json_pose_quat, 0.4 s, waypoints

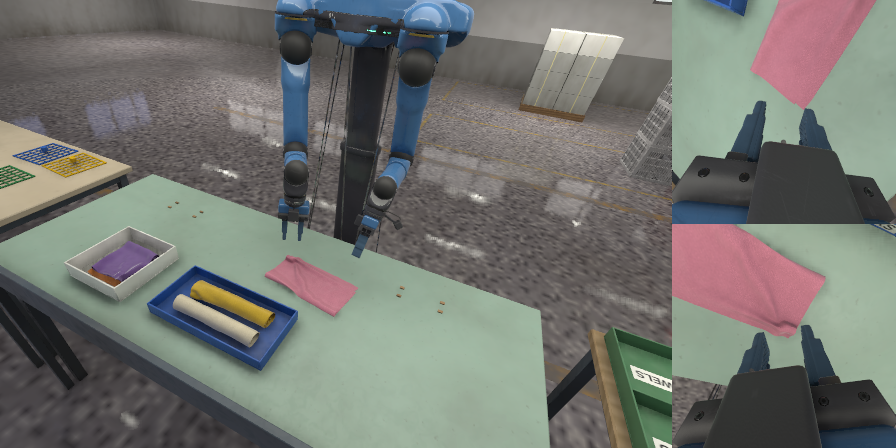R 449 -7 154, 11 0 -99, 48 -88 5, 39. L 402 211 142, 51 -11 -85, -85 -20 -49, 41. Base. Camera 1186 443 824, -76 -30 -58, -42 90 8
{"right": {"position": [0.449, -0.007, 0.154], "rotation": [0.014, 0.967, 0.249, 0.054], "gripper": 0.039}, "left": {"position": [0.402, 0.211, 0.142], "rotation": [0.130, -0.735, 0.621, -0.240], "gripper": 0.041}, "base": [0.000, 0.000, 0.000]}

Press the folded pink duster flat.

{"right": {"position": [0.458, -0.002, 0.160], "rotation": [0.014, 0.935, 0.351, 0.041], "gripper": 0.044}, "left": {"position": [0.403, 0.203, 0.146], "rotation": [0.116, -0.771, 0.580, -0.237], "gripper": 0.046}, "base": [0.000, 0.000, -0.001]}
